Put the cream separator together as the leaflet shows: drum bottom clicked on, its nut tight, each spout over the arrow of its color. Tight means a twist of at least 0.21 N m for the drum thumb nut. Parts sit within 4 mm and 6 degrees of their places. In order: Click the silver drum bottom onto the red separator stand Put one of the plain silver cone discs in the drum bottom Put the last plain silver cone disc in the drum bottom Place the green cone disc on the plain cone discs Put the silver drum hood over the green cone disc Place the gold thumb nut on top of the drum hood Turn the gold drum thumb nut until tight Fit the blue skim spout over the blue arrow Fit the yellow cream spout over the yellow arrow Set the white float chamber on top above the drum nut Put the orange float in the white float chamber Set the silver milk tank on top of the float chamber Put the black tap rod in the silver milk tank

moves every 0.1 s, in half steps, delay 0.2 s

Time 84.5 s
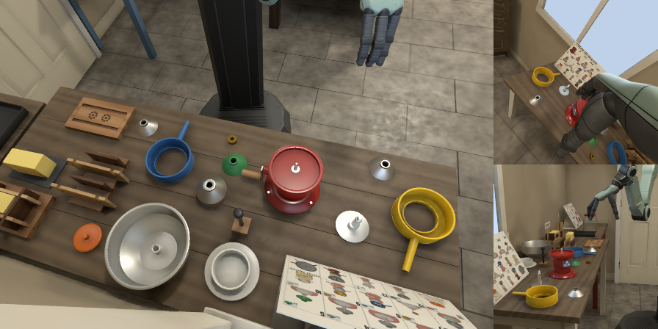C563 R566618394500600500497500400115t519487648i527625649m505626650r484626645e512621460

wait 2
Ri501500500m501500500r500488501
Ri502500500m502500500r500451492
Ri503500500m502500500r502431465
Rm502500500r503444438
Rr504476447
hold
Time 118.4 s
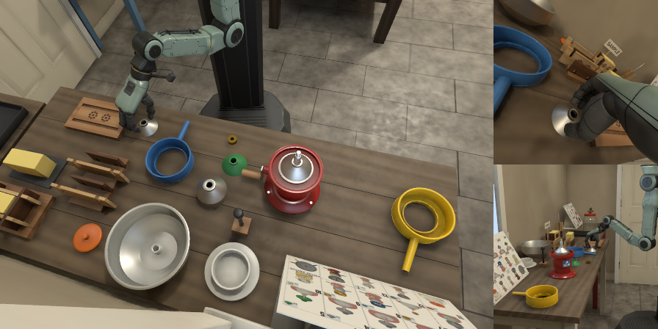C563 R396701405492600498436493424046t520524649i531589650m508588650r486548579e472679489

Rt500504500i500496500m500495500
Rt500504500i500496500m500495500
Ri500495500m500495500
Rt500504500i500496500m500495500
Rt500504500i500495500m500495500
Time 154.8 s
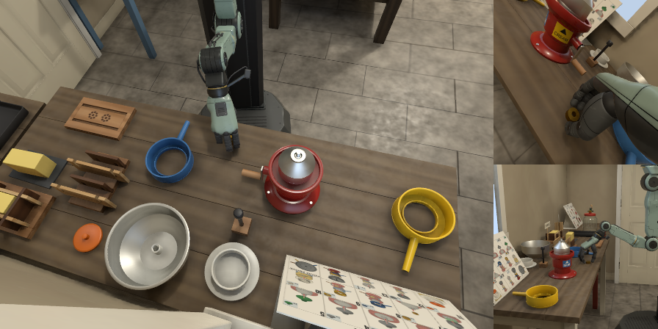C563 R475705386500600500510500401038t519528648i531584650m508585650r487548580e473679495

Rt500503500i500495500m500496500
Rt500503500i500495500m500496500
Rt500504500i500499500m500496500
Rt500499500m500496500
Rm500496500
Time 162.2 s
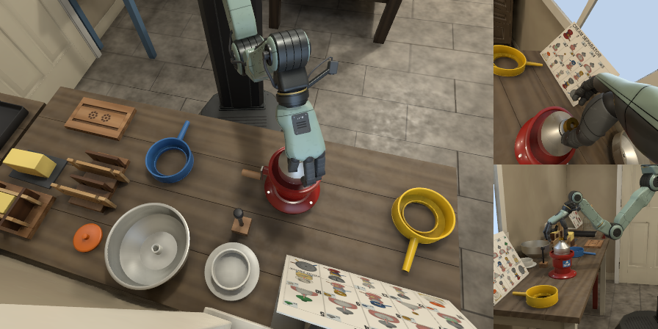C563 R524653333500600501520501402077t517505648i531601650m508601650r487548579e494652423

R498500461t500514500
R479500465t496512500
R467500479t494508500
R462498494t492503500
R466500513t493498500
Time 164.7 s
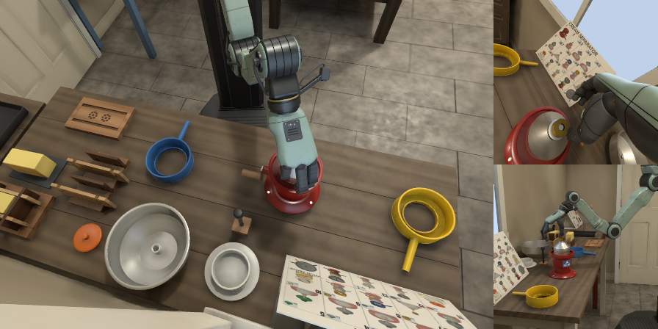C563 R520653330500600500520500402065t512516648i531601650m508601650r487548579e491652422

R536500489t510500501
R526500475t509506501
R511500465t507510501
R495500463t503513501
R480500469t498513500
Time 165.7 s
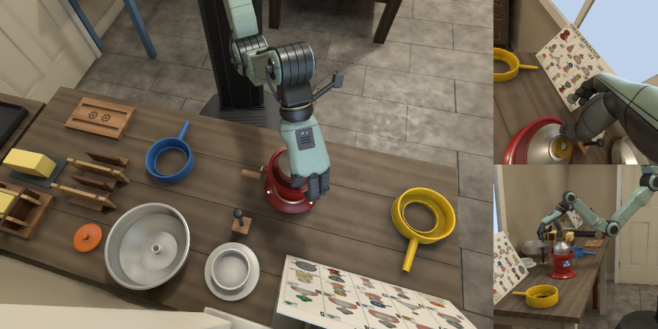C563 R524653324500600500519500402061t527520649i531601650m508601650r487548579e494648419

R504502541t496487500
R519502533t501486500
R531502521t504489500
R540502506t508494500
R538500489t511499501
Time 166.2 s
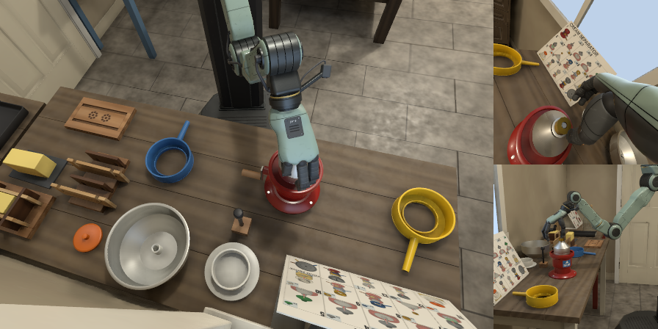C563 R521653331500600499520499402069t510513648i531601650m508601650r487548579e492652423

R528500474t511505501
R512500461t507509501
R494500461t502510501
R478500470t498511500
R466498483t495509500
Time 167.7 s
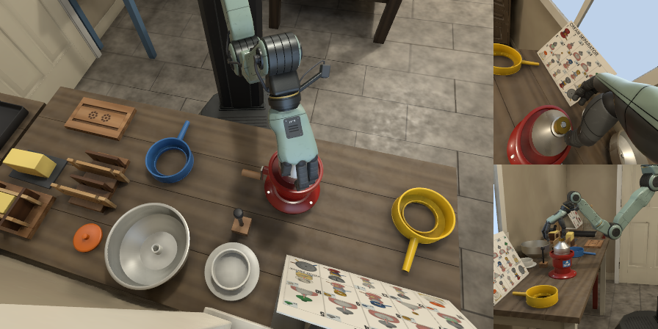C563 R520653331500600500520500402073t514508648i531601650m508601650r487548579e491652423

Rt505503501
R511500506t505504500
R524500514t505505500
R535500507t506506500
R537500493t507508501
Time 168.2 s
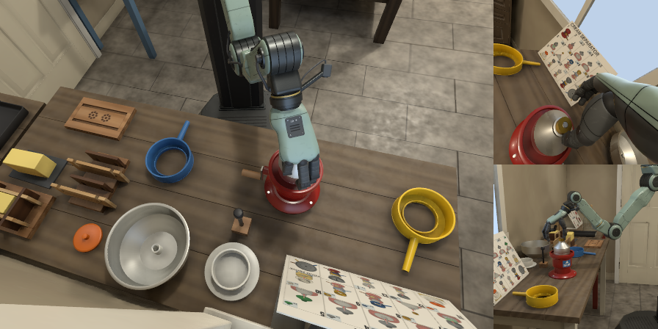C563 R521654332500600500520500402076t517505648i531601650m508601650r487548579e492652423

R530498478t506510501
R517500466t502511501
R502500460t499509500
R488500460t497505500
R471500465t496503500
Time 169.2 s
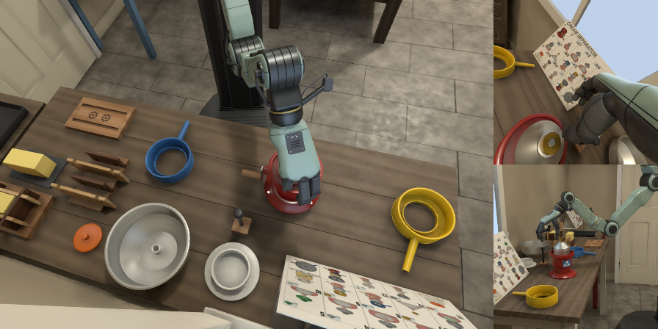C563 R519654323500600500520500402068t520514649i531601650m508601650r487548579e492647418

R518500527
R525502512
R521500505
R521500505t505501500
R523500505t508501500
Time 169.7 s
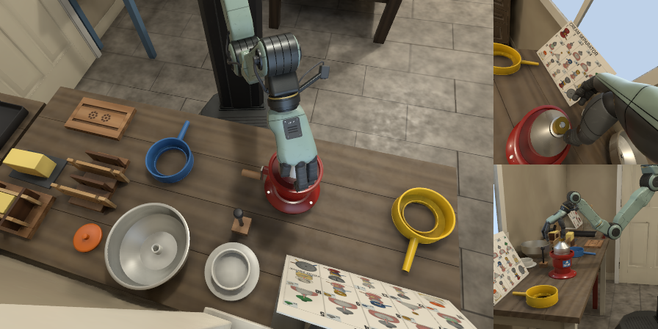C563 R520654330500600500520500402071t514511649i531601650m508601650r487548579e491652422

R524500503t511501500
R520500503t514504501
Rt516507501
Rt518509501
Rt519510501
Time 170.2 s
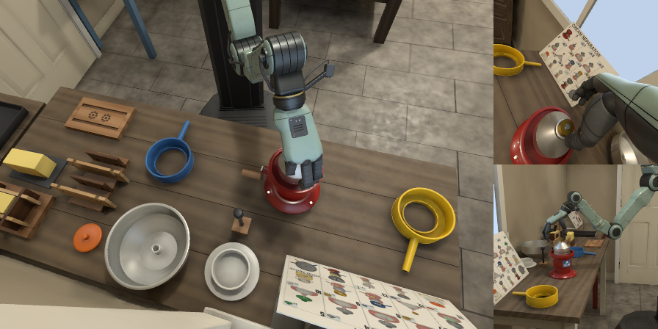C563 R522654331500600500521500402076t510505647i531601650m508601650r487548579e493652423

Rt519512501
R512498498t520513501
R515498494t520515501
R519500493t520516500
R522500491t520519500
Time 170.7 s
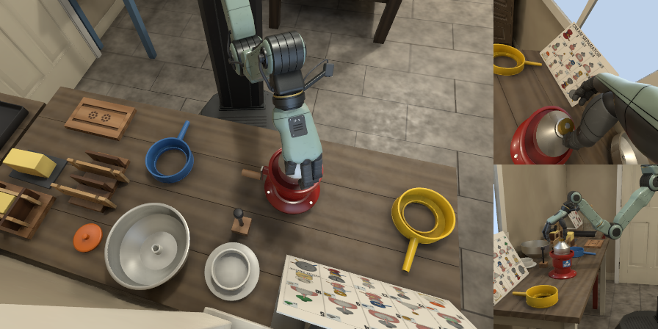C563 R522654332500600500521500402077t515504648i531601650m508601650r487548579e493652423

R524498491t521521500
R526498490t521524500
R526500488t522526499
Rt523529499
Rt524531498
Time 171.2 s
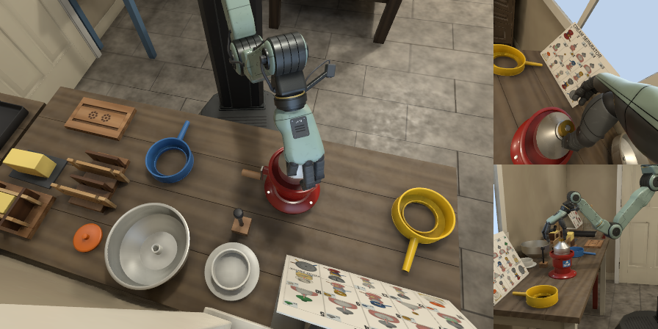C563 R523654331500600500522501402081t515501648i531601650m508601650r487548579e493651422

Rt524533498
Rt525536497
Rt525538496
Rt525539496
Rt526541495
Rt526542494
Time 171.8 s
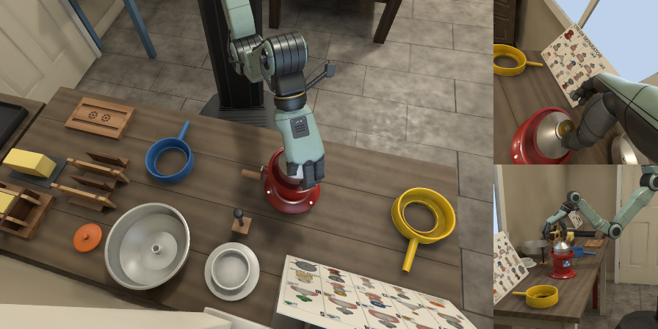C563 R523654331500600501523501403080t516502648i531601650m508601650r487548579e493651422

Rt526543494
R528498486t526543493
R532500487
R534500487
R536498487t526542493
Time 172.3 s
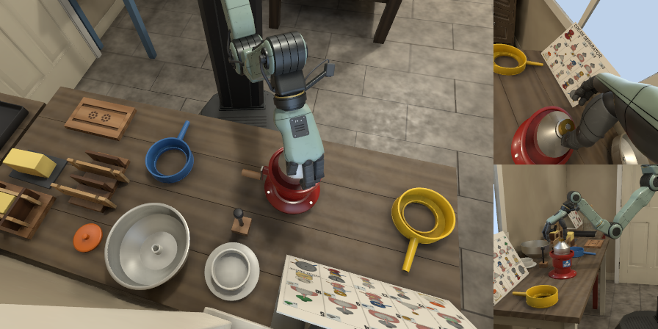C563 R523654332499600501523501403079t517503648i531601650m508601650r487548579e493651422

hold
R533500485t527542493
Rt515534492
Rt489483505
R490494502t482470507
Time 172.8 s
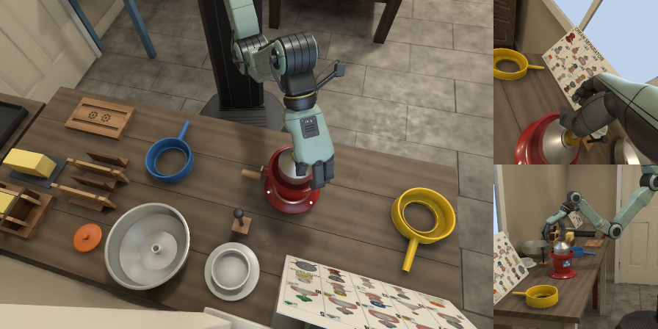C563 R529654330500600500522500402040t543542642i531601650m508601650r487548579e495651422

Rt482473505
Rt487487501
R504502501t490491500
R509502505t489492500
R515502510t490491499
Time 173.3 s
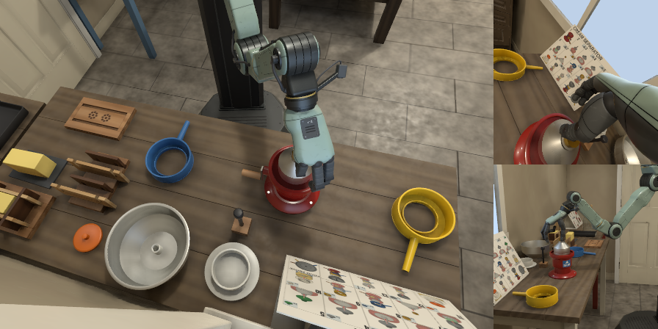C563 R528653330500600500520500402065t526517649i531601650m508601650r487548579e496650422

R521500511t492491499
R520500513t495494499
R503500521t501500500
R480500529t504503501
R461500529t504504501
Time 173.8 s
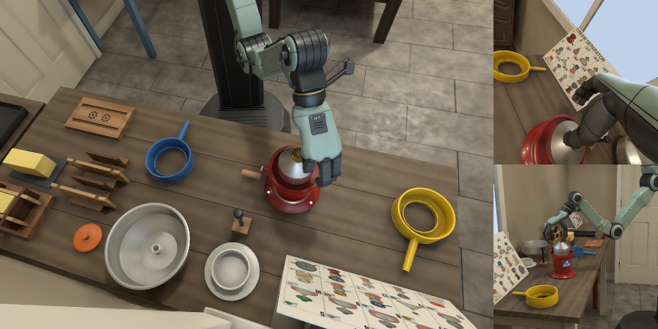C563 R532653333500600500520500402074t515507648i531601650m508601650r487548579e498651423

R451500517t503503500
R446502498
R448502480
R469500465
R492498460
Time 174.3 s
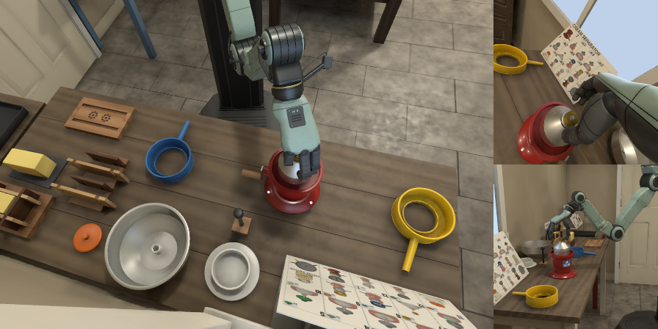C563 R521654337500600500520499402070t519512648i531601650m508601650r487548579e492655426

R512500473
R522500491
R524498500
R524500503t505504501
R522500503t509506501
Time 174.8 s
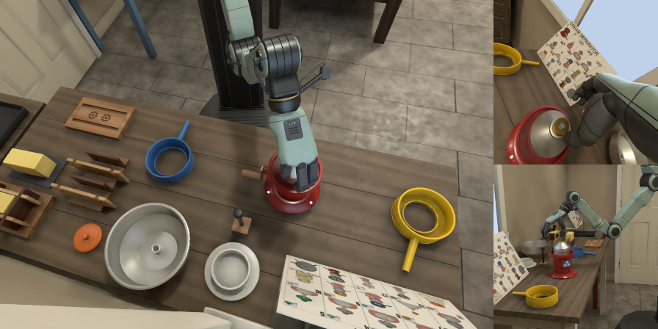C563 R520654330500600500520500402074t514508648i531601650m508601650r487548579e491651422

R522500503t512507502
R520500503t515508502
Rt518510502
Rt521511501
Rt523512501
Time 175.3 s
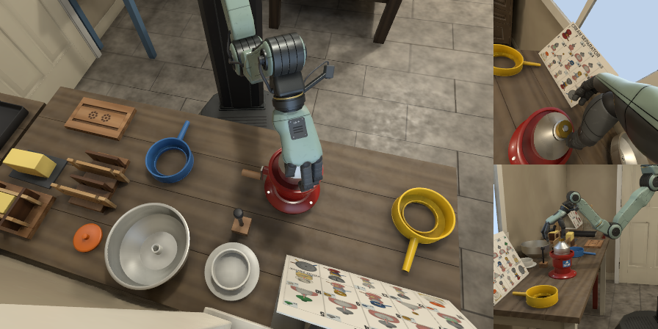C563 R522653330500600500521500402075t508507648i531601650m508601650r487548579e493651422

Rt525512501
R520500501t526513501
R524500501t527514500
R526500500t529515500
R526500500t530516499
R528500500t532518499
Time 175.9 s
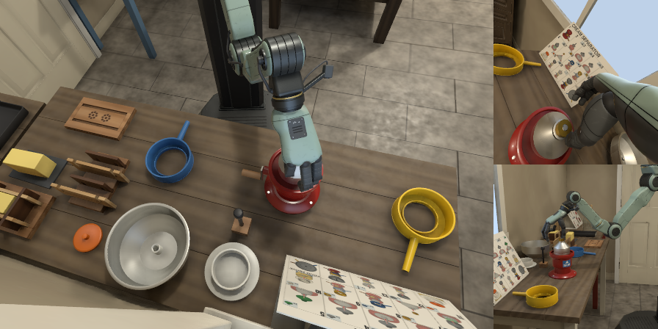C563 R522653330500600500522500402075t510507648i531601650m508601650r487548579e493651422

Rt532520499
R528500500t532522499
Rt533523498
Rt533524498
Rt533525497
Rt533527497
Rt534528497
R529500498t534528496
Rt533529496
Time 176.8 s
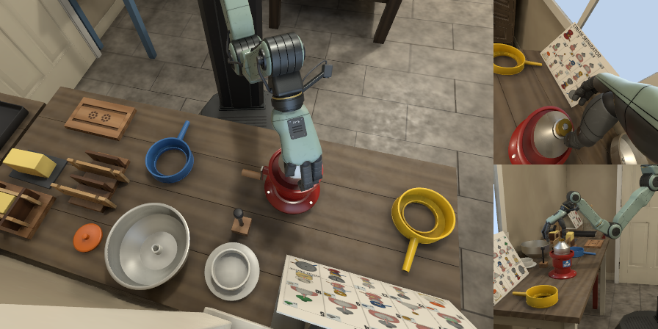C563 R522653331500600500523500403075t513507648i531601650m508601650r487548579e493651422

Rt533530496
R535500499t532531496
R538500502t532531495
R540500504t533532495
R540500504t533532495
R540500502t533532495
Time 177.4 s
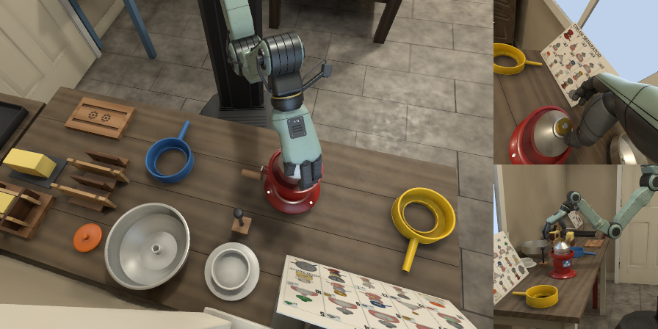C563 R521653331499600500523500403073t513508648i531601650m508601650r487548579e493651422

hold
R540500500
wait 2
R540500500
hold
R542500502
Rt535530495
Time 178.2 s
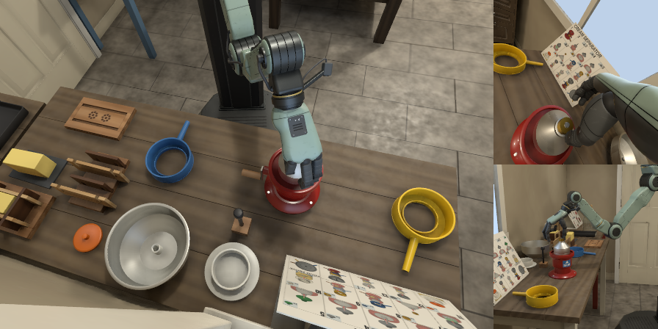C563 R522653332499600500523500403071t512510648i531601650m508601650r487548579e493652423

R540500500
hold
R507504495t493498501
R488500498t478478505
R486496502t478476504
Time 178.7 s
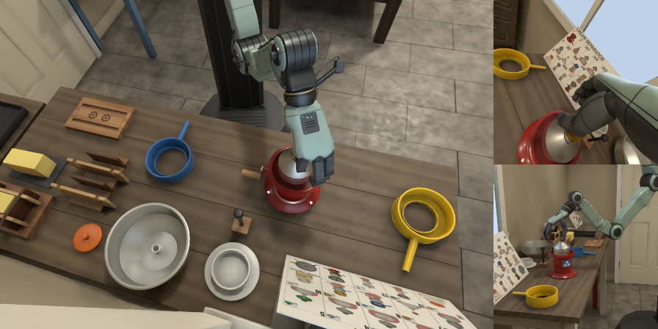C563 R529654333500600500522500402044t546537644i531601650m508601650r487548579e496651423

R496498501500502500500t485485501
R502502500t490491500
R505502505t490494500
R506500513t492496500
R511500518t493498500
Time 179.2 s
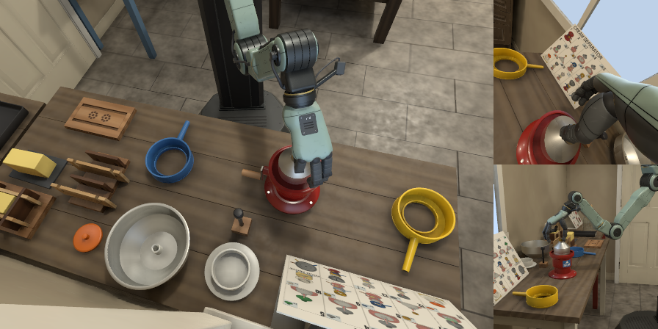C563 R528653332500600500520500402069t524513649i531601650m508601650r487548579e495651423

R520500517t497500500
R521496511t502502500
R514488504t504502500
R506480501
R502476502
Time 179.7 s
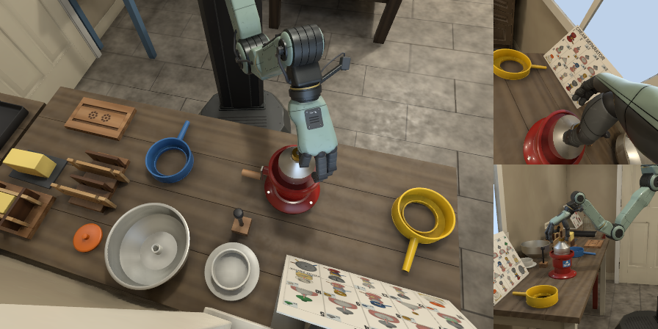C563 R531653336500600500519500402072t516510649i531601650m508601650r487548579e497653425

R502484502
R502494500
hold
hold
R489508508
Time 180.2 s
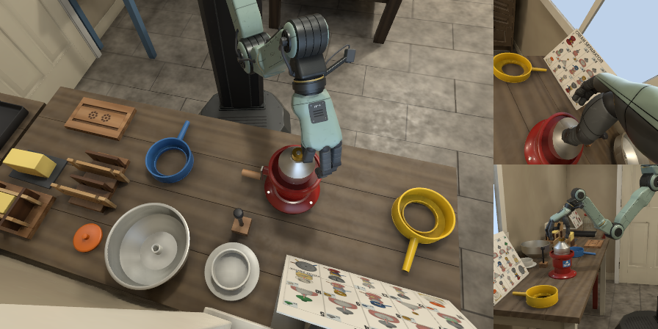C563 R532649336500600500520500402070t519511649i531601650m508601650r487548579e499651423

R478518515
R466522509
R460518500
R451510491
R446502480
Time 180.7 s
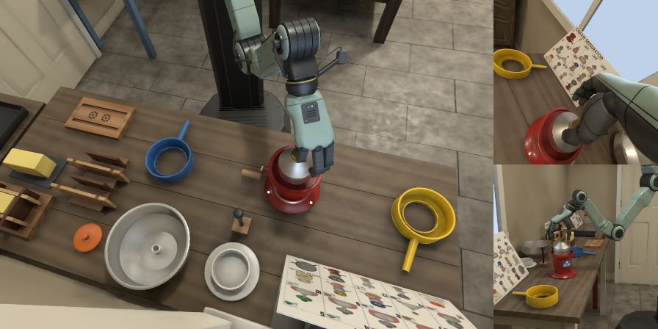C563 R528652338500600500520500402070t519511649i531601650m508601650r487548579e496654426

R465500466
R490500460
R510500473
R521500493
R524500504
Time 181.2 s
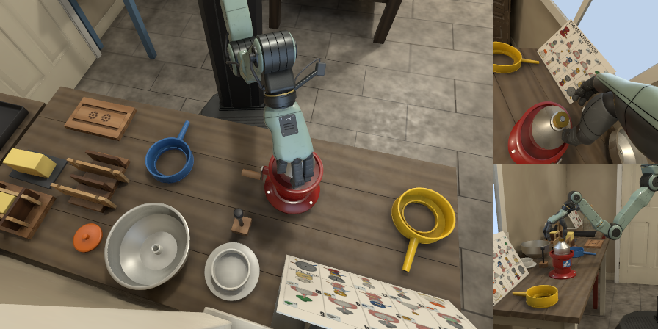C563 R518654332500600500520500402070t519511649i531601650m508601650r487548579e491652423

R521500505t505503500
R522500503t508504501
R522500503t511504501
R520498505t514505501
Rt518507501
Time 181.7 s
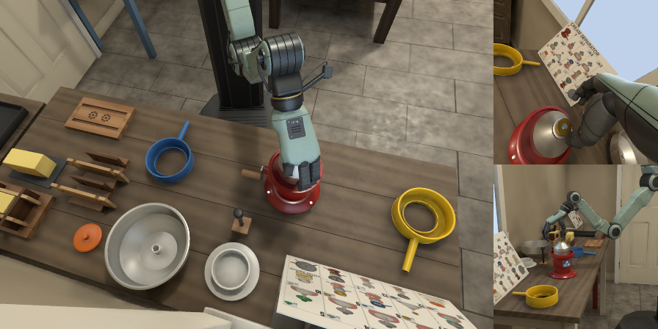C563 R521654331500600500520500402073t510508648i531601650m508601650r487548579e492652422

R516500502t520508501
Rt522509501
Rt524510501
R520500499t525511501
R527500498t526512501
R529500496t527514501
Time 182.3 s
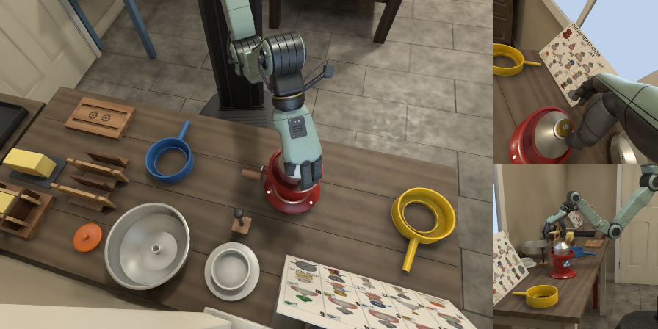C563 R522654331500600500521500402074t510507648i531601650m508601650r487548579e493652422

R531500494t529516500
R533500495t531519500
R535500497t533521499
Rt533524499
Rt534526499
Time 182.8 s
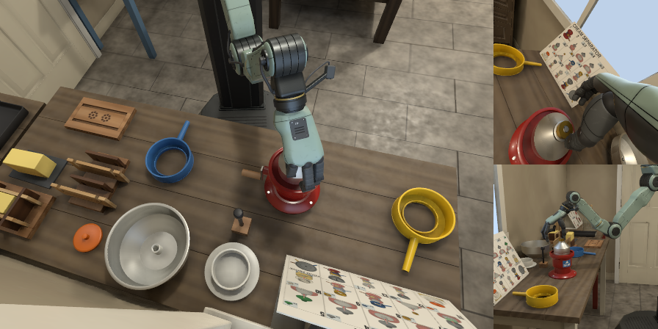C563 R522654330499600501522501402079t510503647i531601650m508601650r487548579e493651422

Rt535528498
R533500497t535530498
Rt536532497
Rt536534496
Rt536535496
Rt536537495
R533498495t536538495
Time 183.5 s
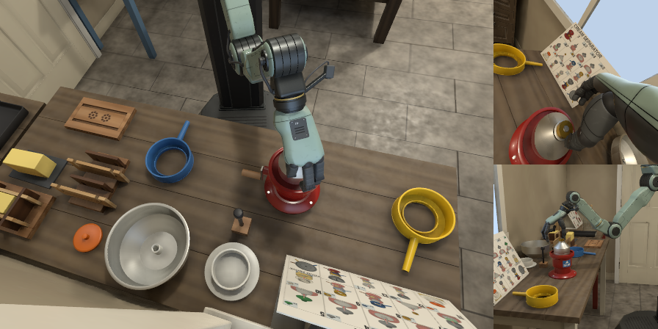C563 R522654330499600501523501403078t510504647i531601650m508601650r487548579e493651422

R535498495t536539494
R537500495
R539500498
R541498498
hold
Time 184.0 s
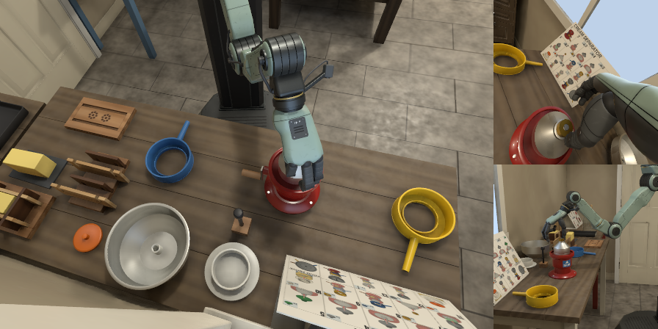C563 R522654331499600501523501403075t511506647i531601650m508601650r487548579e493651422

hold
R543500496
hold
R543498498
Rt536536494
R543500498
Rt536535495
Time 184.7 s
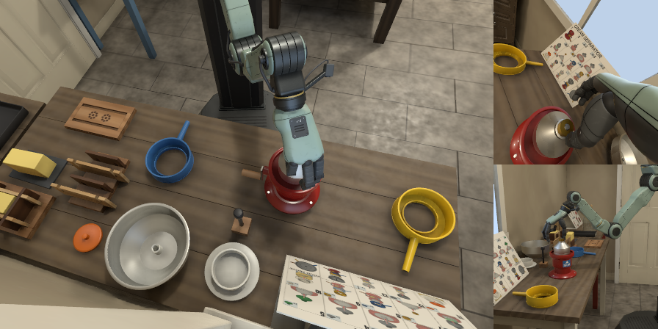C563 R522654331499600500523501403074t510507647i531601650m508601650r487548579e493651422

hold
R543500496
Rt536534495
R546498501
R548498503t536533496
R550500505
R551500507
R548498505t534534495
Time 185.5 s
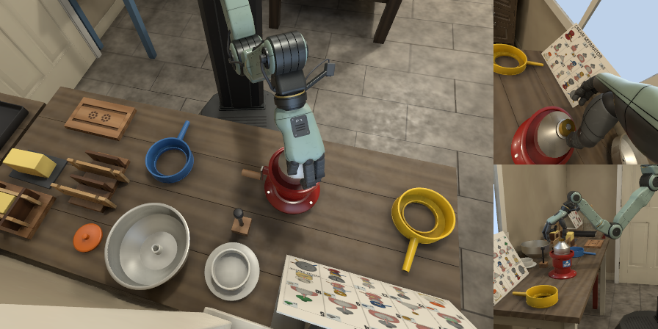C563 R523654332499600500523500403074t508508647i531601650m508601650r487548579e494652423

R516504502t496495501
R495500505t479478505
R491496509t477477504
R503498509t485486501
R513502506
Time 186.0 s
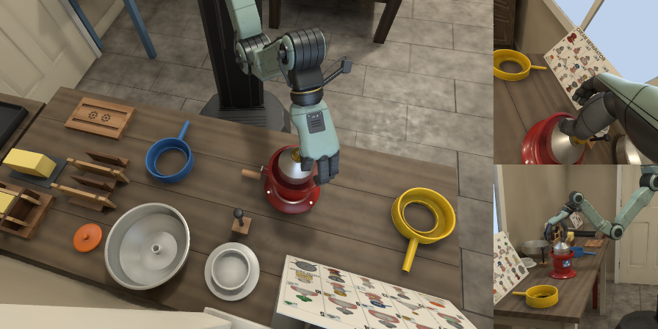C563 R530653334500600500520500402061t530521648i531601650m508601650r487548579e497652424

R514496504
R510488503
R508478503
R506476503
R504486501
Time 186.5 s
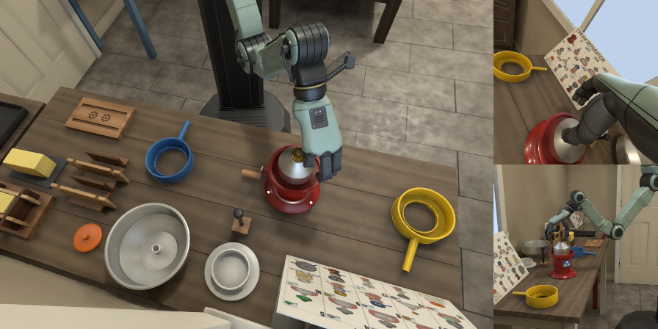C563 R533652335500600500520500402070t520512649i531601650m508601650r487548579e498651424

R500496500
hold
hold
R498484502t499503500i500498500m500498500
R489468504t499507500i500495500m500495500
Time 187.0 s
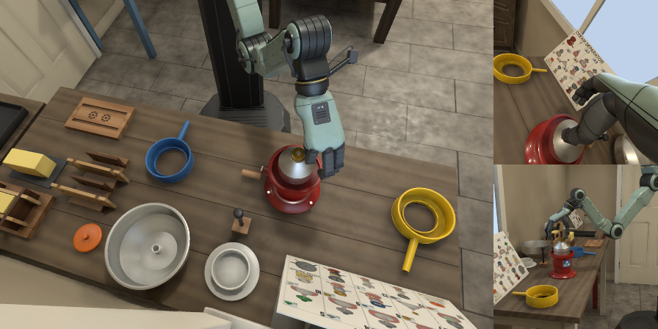C563 R533649335500600500520500402070t520512649i531601650m508601650r487548579e499650423

R459468516498498500500t500510500i500492500m500492500
R429478530496498499500t500511500i500490500m500490500
R412492537494498499500t500510500i500489500m500489500
R405502541494498499500t500501500i500498500m500498500
R403510542494498499500t501512498i499493499m500494498r500501498
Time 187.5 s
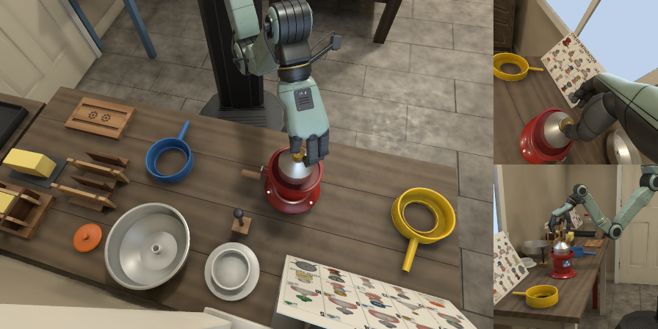C563 R522643340501600497521497402048t519523649i531591650m508590650r487548579e495651422

R403512540494498499500t500499500i500497500m500497500r500500501
R401512542494498499500t500498500i500499500m500500501r500500501
R401512542492496497500t501510498i500494499m500495499r500500499
R403512542492496497500t500500501i500499500m500499500r500500501
R403514542492498499500t500503500i500498500m500497500r499500500
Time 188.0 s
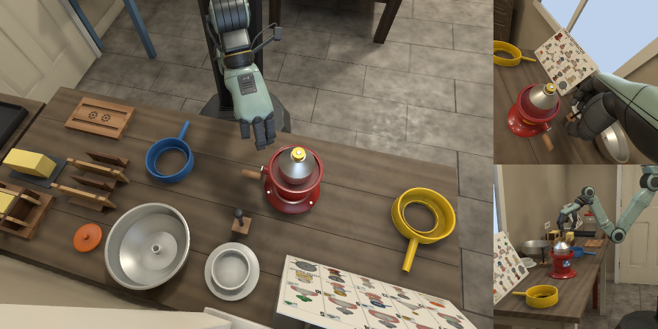C563 R496645351502599489522489403039t520527648i531585650m508585650r487548580e480661432

R403514540492498499500t499495501i500502501m500502501r500500501
R403516540492498499500
R403518542492498497500
R405522541490498497500
R405524541490498499500
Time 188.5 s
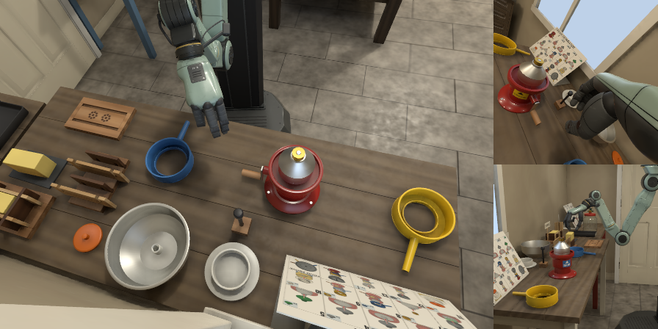C563 R469649362505598481525480405035t520529648i531583650m508584650r487548580e465669446

R407528541492498499500
R407532539492498499500
R410540537494498499500
R412546536494498499500
R416552534494498499500
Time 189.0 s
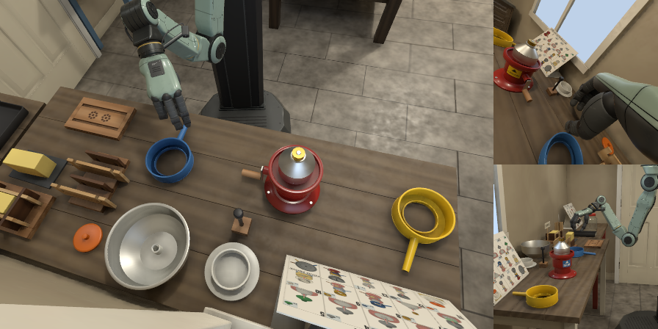C563 R443656373508596472527470408036t519529649i531583650m508584650r487548580e457674463

R424562533496498499500
R433570529496500499500
R446578522498500500500
R463580515
R480566509500500500500
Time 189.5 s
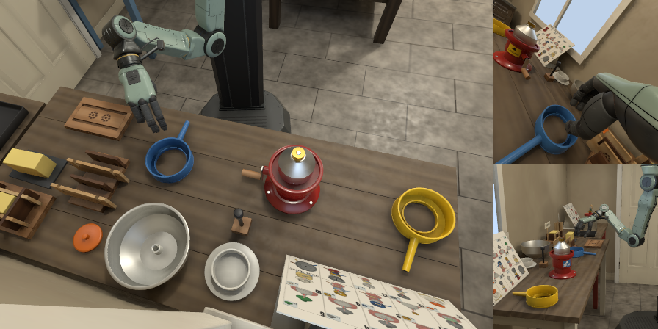C563 R422673382511594466528465411036t519529649i531583650m508584650r487548580e456677474

R493544505
R500522502
hold
R500500498
hold
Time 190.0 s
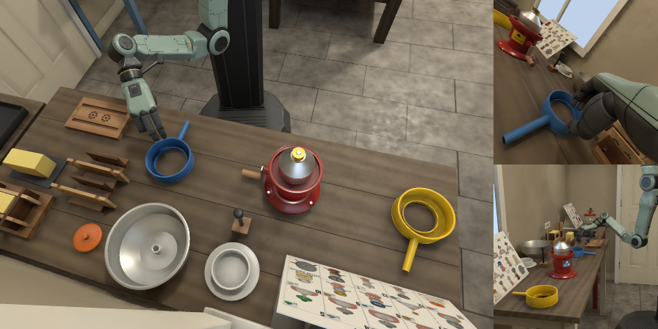C563 R418686384511593466528465411036t519529649i531583650m508584650r487548580e459678478

hold
hold
R500514502
R500528502
R500536500
R500540500
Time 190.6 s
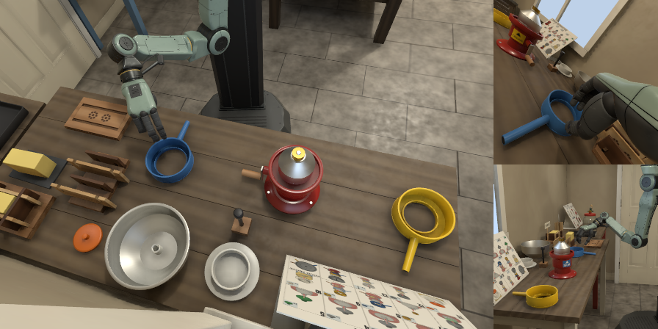C563 R418687384511594466528465411036t519529649i531583650m508584650r487548580e460678479

R502538500
R502532502
R500518500
R500506500
hold
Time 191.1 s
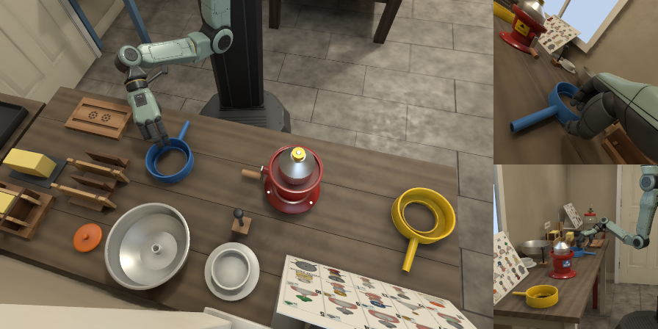C563 R418697384511594466528465411036t519529649i531583650m508584650r487548580e462678481

hold
Rt500504500i500496500m500496500
Rt500505500i500494500m500495500
Rt500505500i500494500m500495500
Rt500504500i500494500m500495500
Rt500504500i500494500m500495500
Rt500504500i500494500m500495500
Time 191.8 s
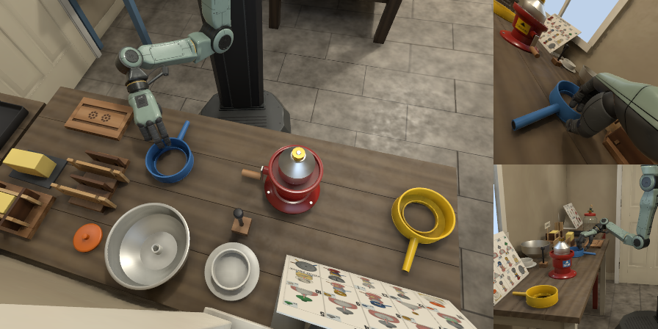C563 R418698384511594466528465411026t520533649i531578650m508579650r487548580e463678481

Rt500504500i500494500m500495500
Rt500504500i500494500m500495500
Rt500504500i500493500m500495500
Rt500504500i500498499m500495500
Rt500504500m500494500
